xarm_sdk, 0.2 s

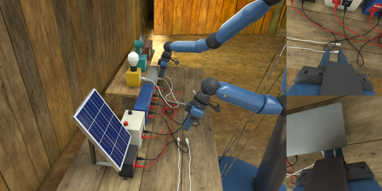R 617 -446 49, 21 1 -98, 0 -100 -1, 12. L 435 218 125, 34 0 -94, -1 -100 0, 28. Base. Camera 485 1048 769, 15 -84 -51, -99 -17 -1
right.set_servo_cartesian([617.0, -445.7, 49.5, -179.6, -12.1, -0.2])
right.set_gripper_position(111)
left.set_servo_cartesian([434.8, 218.4, 124.9, -179.9, -20.1, -0.6])
left.set_gripper_position(255)
base.move(0.0, 0.0, 0.0)

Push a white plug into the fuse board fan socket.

right.set_servo_cartesian([635.6, -446.3, 54.1, -179.8, -13.5, -0.1])
right.set_gripper_position(2)
left.set_servo_cartesian([436.7, 217.9, 124.0, -179.9, -19.9, -0.6])
base.move(-0.1, 0.0, 0.0)
